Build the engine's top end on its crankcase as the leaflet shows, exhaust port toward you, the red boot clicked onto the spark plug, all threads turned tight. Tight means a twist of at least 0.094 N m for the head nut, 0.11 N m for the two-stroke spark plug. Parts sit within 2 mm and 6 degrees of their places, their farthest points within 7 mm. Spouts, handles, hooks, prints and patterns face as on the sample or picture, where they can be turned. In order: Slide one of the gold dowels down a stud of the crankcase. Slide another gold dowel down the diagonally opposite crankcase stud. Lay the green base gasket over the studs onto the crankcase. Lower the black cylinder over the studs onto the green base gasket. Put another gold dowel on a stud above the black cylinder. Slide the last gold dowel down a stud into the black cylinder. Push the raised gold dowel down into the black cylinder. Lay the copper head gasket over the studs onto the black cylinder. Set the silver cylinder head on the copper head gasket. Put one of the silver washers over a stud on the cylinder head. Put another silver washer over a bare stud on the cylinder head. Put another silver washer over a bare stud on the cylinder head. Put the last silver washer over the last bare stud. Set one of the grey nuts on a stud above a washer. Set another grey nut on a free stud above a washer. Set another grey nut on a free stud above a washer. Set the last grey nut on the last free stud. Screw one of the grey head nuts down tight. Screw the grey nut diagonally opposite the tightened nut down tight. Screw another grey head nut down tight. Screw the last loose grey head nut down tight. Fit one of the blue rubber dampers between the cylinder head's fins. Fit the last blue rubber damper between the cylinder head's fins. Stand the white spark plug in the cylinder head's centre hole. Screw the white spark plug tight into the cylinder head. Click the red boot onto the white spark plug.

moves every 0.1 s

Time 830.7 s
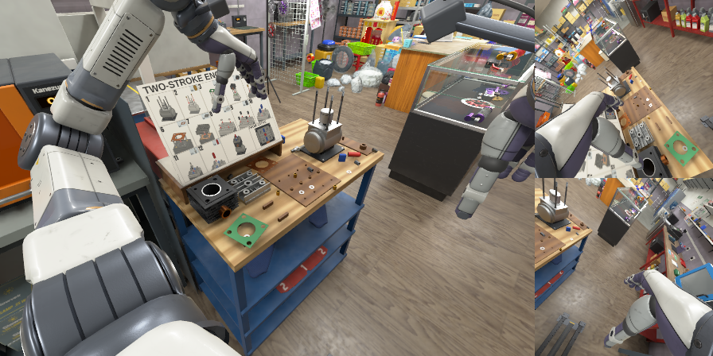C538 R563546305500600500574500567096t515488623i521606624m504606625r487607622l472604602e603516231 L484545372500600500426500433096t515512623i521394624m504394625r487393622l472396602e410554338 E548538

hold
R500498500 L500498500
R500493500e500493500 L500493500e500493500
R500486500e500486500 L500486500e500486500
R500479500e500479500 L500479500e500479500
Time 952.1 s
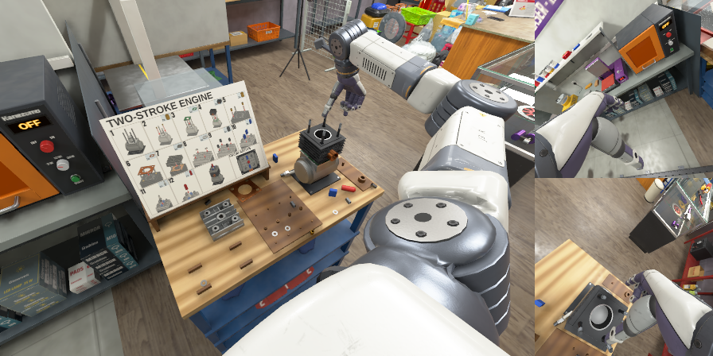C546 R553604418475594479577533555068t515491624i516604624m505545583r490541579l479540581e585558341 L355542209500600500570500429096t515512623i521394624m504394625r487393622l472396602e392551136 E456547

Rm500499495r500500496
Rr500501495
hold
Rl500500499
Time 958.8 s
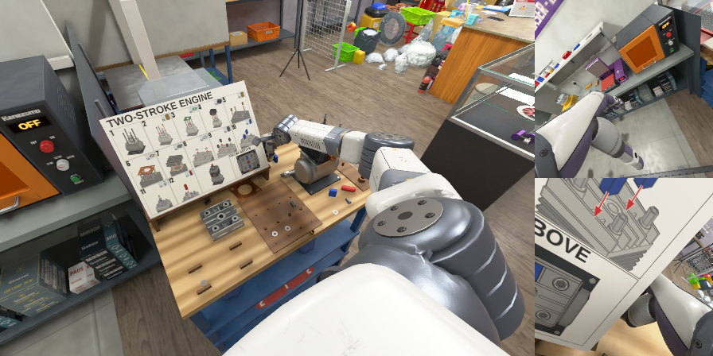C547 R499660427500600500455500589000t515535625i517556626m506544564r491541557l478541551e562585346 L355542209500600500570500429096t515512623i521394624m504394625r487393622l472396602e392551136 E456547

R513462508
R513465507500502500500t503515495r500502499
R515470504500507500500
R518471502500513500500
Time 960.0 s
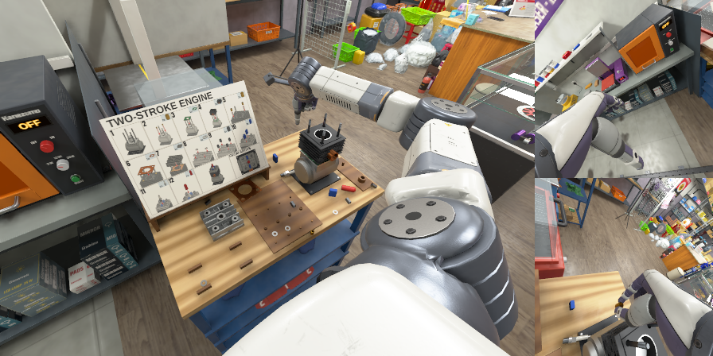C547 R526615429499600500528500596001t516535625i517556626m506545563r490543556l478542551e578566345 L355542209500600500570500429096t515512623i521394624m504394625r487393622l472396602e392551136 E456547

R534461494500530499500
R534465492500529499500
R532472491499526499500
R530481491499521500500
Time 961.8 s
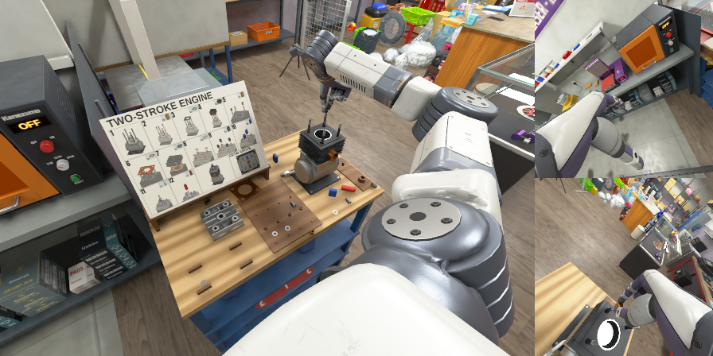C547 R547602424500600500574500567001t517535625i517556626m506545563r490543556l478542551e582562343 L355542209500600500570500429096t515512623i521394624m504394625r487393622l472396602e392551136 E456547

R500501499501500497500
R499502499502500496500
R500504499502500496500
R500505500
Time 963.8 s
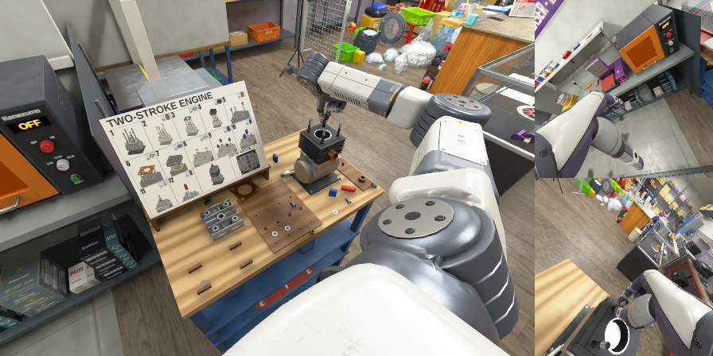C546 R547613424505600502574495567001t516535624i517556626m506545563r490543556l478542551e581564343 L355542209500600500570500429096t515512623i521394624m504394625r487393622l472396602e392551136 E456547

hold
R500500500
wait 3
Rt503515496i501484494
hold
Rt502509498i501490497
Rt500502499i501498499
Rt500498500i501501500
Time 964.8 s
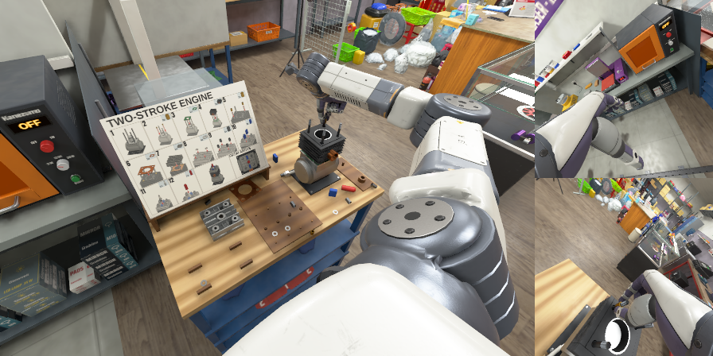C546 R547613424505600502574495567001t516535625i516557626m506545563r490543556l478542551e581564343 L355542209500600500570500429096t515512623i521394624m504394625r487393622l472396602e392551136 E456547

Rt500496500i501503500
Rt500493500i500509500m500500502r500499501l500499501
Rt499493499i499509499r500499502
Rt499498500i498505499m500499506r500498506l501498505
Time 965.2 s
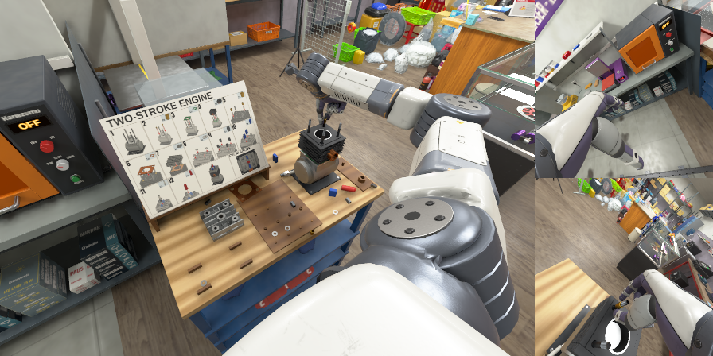C547 R547613424505600502574495567012t516528624i517564626m506545564r490542557l478541552e581564343 L355542209500600500570500429096t515512623i521394624m504394625r487393622l472396602e392551136 E456547

Rm500497506r500499504l501499503
Rm500499507r500497504l501499506
Rm500500505r500498503
R500499500r500499503l500499504
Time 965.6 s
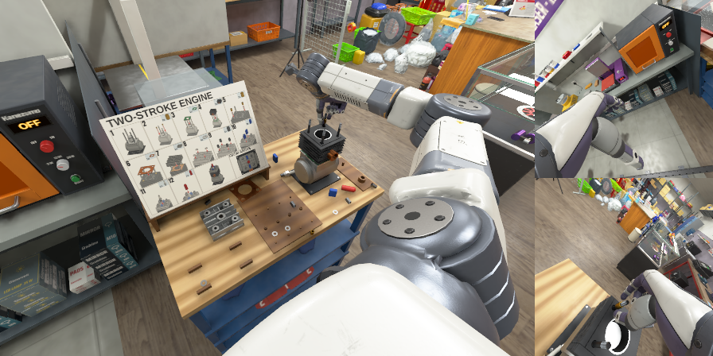C546 R547613424505600502574495567011t515528625i515566625m506543572r490539563l479539558e581564343 L355542209500600500570500429096t515512623i521394624m504394625r487393622l472396602e392551136 E456547

R500495500m500500502
R500490500r500500502
R500484500r500501501
R500480500r500501501
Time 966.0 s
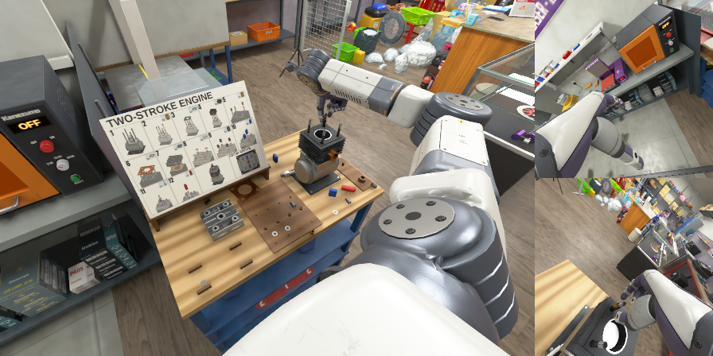C547 R547611424505600502574495567011t515528625i515566625m506543574r490539565l478539560e581564343 L355542209500600500570500429096t515512623i521394624m504394625r487393622l472396602e392551136 E456547

R500478500r500501501
R500481500
R500486500
R500492500
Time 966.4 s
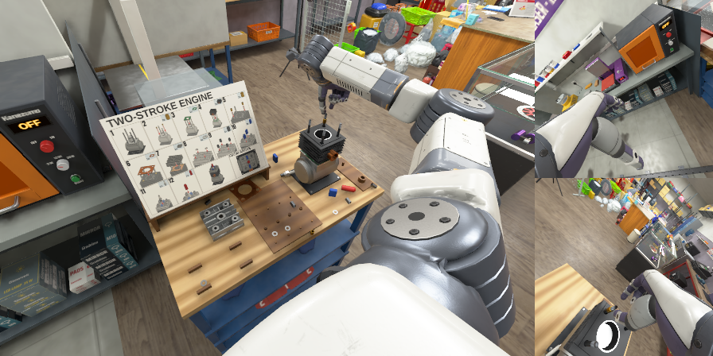C546 R547602424505600503574495567011t515528625i515566625m506543574r490540566l478539560e581562344 L355542209500600500570500429096t515512623i521394624m504394625r487393622l472396602e392551136 E456547

hold
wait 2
Rt500499500i500500501
Rt499493501i499509502
Rt499479502i499523502
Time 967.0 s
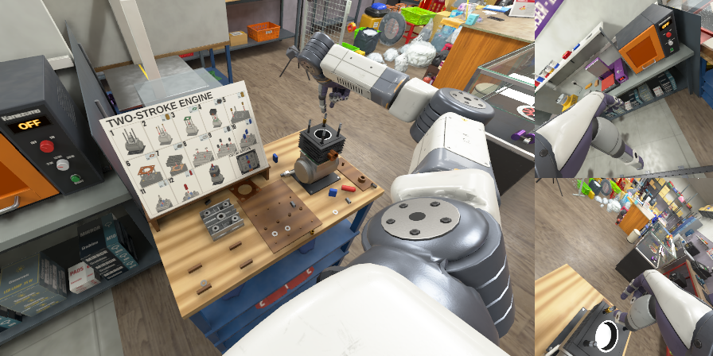C546 R547602424505600502574495567014t515527625i515569626m506543574r490540566l478539560e581562344 L355542209500600500570500429096t515512623i521394624m504394625r487393622l472396602e392551136 E456547

Rt500467500i500533499
Rt501468497i501529496
Rt501479496
hold
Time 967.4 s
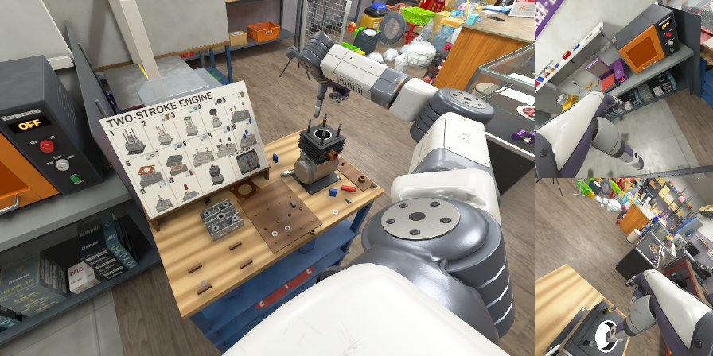C546 R547602424505600502574495567064t515494625i515601625m506543574r490540566l478539560e581562344 L355542209500600500570500429096t515512623i521394624m504394625r487393622l472396602e392551136 E456547

hold
hold
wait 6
R499499495t500509501i500495501
R497499487501501501500t500516500i500488501
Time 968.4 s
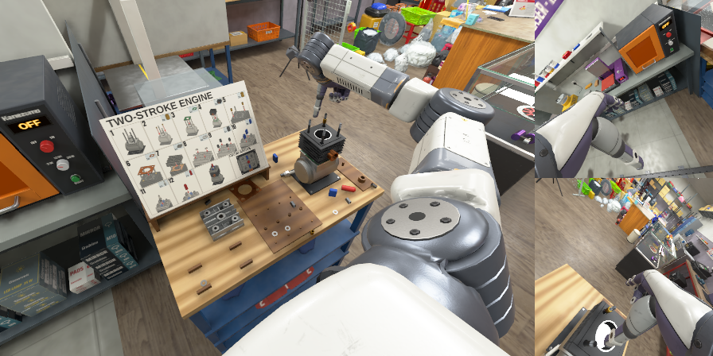C547 R547602424505600502574495567068t515490623i515603625m506543574r490540566l478539560e581562343 L355542209500600500570500429096t515512623i521394624m504394625r487393622l472396602e392551136 E456547

R493498475503501501500t500516497i500488501
R490498463504502502500t500514491i500492498
R487500452505502503500t501513484i500491489
R486503444505502504500t501511487i501488483
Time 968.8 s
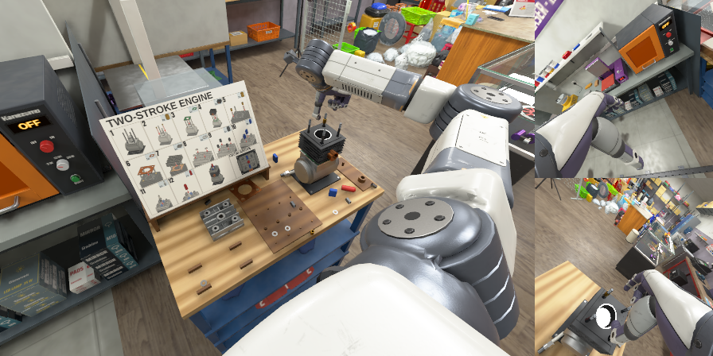C547 R543601411503600508576493565039t516511615i515587623m506543574r490540566l478539560e588558339 L355542209500600500570500429096t515512623i521394624m504394625r487393622l472396602e392551136 E456547

R488511441505502504500t501512492i501490485
R490520442505503504500t500510497i501491492
R493532447504503505500t500506499i501490498
R495540453504503506500t500504499
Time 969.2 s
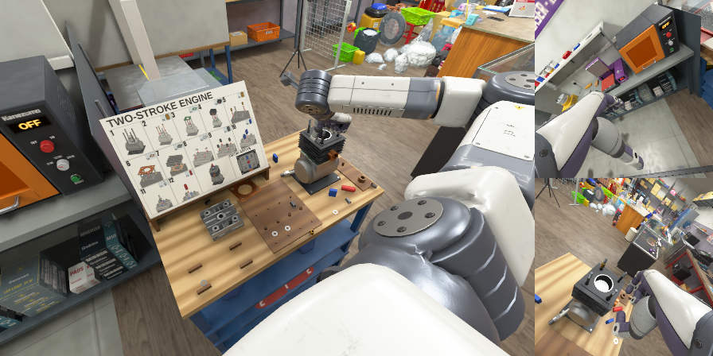C546 R539608390498599515578492562019t517524607i517572608m506543574r490540566l478539560e595550333 L355542209500600500570500429096t515512623i521394624m504394625r487393622l472396602e392551137 E456547

R495545457503503506500t501505500i501495500
R494547460503502505500t500498500i500499499
R492548461503502505500t500499499i501496498m500500499r500500499l500500499
R492549461503502505500t500501500i500498500m500500501r499500500l501500500
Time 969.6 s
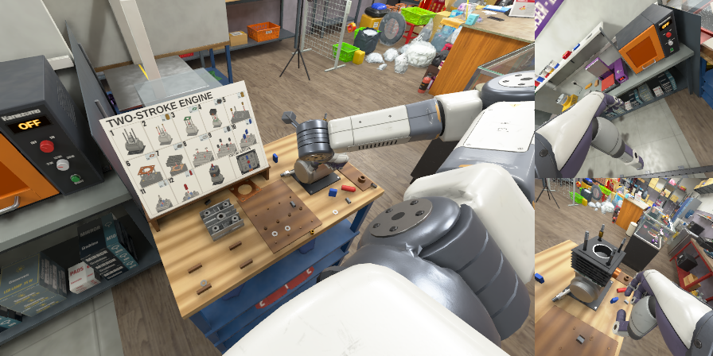C546 R537623376492598520580494560015t517525607i517568607m506543574r490540566l478539560e595550333 L355542209500600500570500429096t515512623i521394624m504394625r487393622l472396602e392551136 E456547

R492548461503502505500
R492548461503502505500t500501500m500500501r500500501
R492548461504503505500t500503499i500496499m500500498r500500499l500501499
R492546464504503505500t500501500i500499500m500501500r501500500l500501500
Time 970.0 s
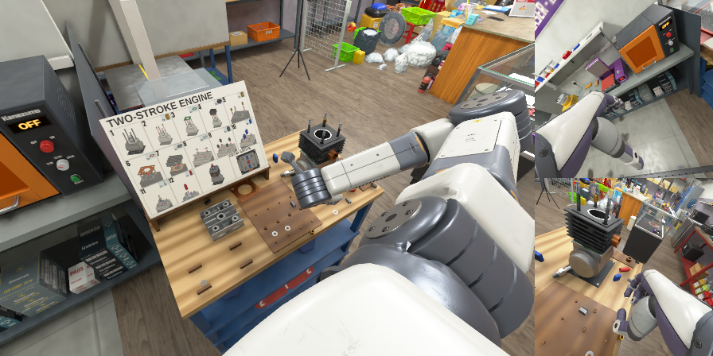C546 R534641361486596524582497557013t517527606i517566608m506543574r490540566l479539560e591561336 L355542209500600500570500429096t515512623i521394624m504394625r487393622l472396602e392551136 E456547

R493537471503502504500t501504499i501496499m500500498r500500499l500500499e493536500
R496526480502501503500t501500501i500502501m500500501r500500501l500500501e499532492
R498520484501501502500m500500501e503529488
R499518486501501502500e504527486
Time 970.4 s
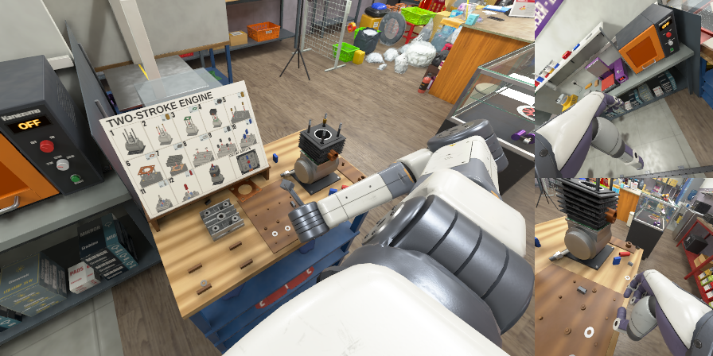C547 R531655350482594529584499555010t518529607i518565608m506543574r490540566l479539560e590574334 L355542209500600500570500429096t515512623i521394624m504394625r487393622l472396602e392551136 E456547

R499521489t499499500e501525488
R500525493501500501500e501523488
R501523497
R502516499
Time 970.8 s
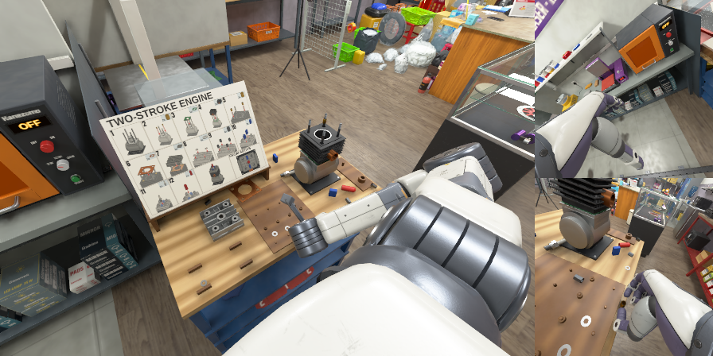C546 R531664347481593530584500554011t517528607i518566608m506543574r490540566l478539560e591583330 L355542209500600500570500429096t515512623i521394624m504394625r487393622l472396602e392551136 E456547

R501508501
hold
R500501500
hold
hold
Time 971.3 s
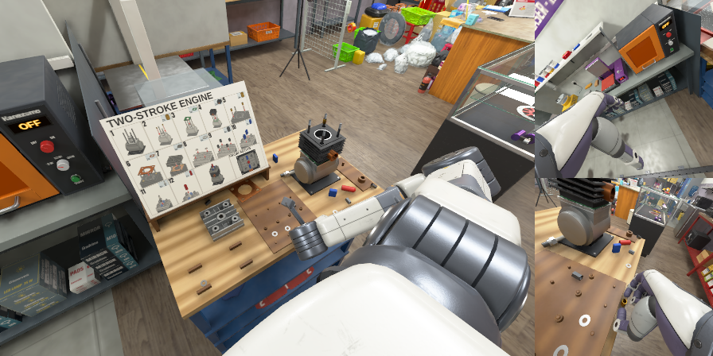C546 R532666347480593530584500555011t517528607i518566608m506543574r490540566l478539560e590584329 L355542209500600500570500429096t515512623i521394624m504394625r487393622l472396602e392551136 E456547

hold
R502502501
R504505502
R505509503
R505511503
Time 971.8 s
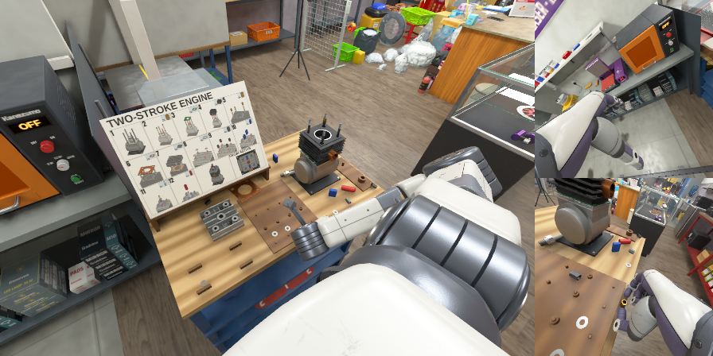C546 R533668348481593530584500555011t517528607i518566608m506543574r490540566l478539560e591584329 L355542209500600500570500429096t515512623i521394624m504394625r487393622l472396602e392551136 E456547

R503510502e501508494
R501507500e502509493
R500504500
hold
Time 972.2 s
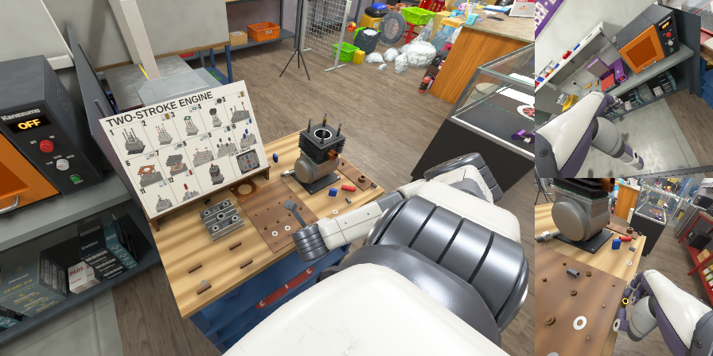C546 R533671348480593530584500555011t517528607i518566608m506543574r490540566l478539560e591586327 L355542209500600500570500429096t515512623i521394624m504394625r487393622l472396602e392551136 E456547

hold
R500500500
hold
Rt500505500i500495500
hold
Ri500495500
